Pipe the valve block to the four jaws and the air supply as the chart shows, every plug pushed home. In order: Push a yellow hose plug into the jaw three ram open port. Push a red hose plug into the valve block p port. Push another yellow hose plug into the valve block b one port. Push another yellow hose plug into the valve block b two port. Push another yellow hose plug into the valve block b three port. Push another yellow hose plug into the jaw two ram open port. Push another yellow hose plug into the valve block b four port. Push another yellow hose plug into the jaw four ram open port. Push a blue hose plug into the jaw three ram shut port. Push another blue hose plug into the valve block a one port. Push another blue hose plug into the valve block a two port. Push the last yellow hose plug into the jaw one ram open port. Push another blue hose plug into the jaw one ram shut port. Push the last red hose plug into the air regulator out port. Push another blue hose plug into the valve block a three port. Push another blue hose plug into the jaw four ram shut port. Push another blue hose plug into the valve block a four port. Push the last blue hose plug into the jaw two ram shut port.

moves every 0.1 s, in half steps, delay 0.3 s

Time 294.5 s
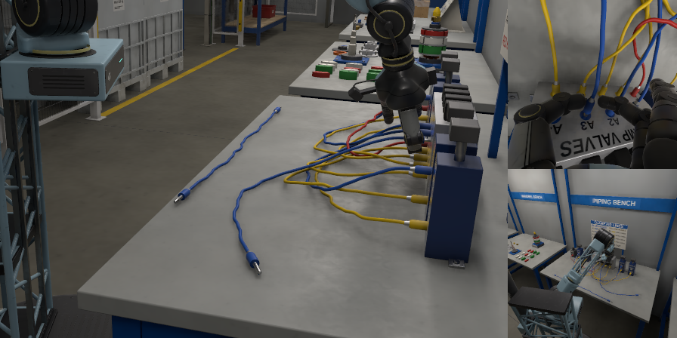C519 R583591563529592525500473596015t500479658i530615664m500517660r470616664e473454541

R502500501t500506496i500498502m500491494r500497502
R503500499t500513493i500496504m500482488r500493506
R508498498t500517490i500493506m500476484r500492506
R511496497t500516491i500492506m500475484r500492506
R514498496t500516491i500492506r500492506e508502507
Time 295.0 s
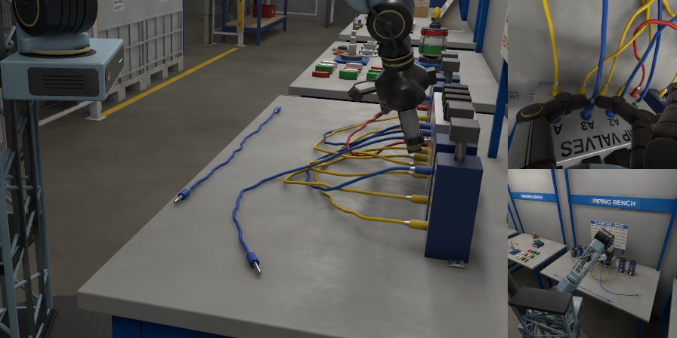C519 R582592563529592526499473596008t500481657i530623658m500513659r470622659e473454541

R518498496i500492506r500492505
R521498496i500492505r500492505
R525498493i500492505r500492505
R524498495i500492505r500492505
R519498495t500516491i500492505r500492504
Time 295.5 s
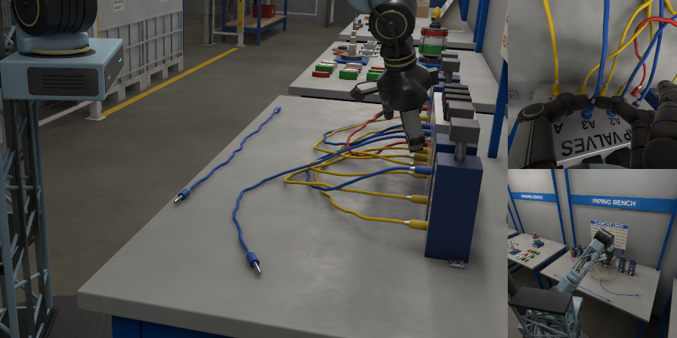C519 R583592563529592526500473596006t500483656i530612667m500513658r470610668e474455542

R521498496i500492504r500491504
Ri500493503r500493503
R521496496i500494503
R518496496
R515496497
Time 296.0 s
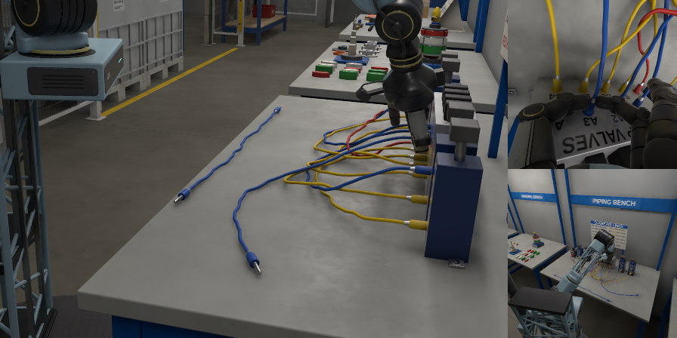C519 R586592562529592526500473596006t500483656i530599674m500513658r470597675e476456542

R513496498
hold
hold
R507498499t500514492i500503498m500477486r500503499
R501500498t500507496i500514492m500488493r500514493
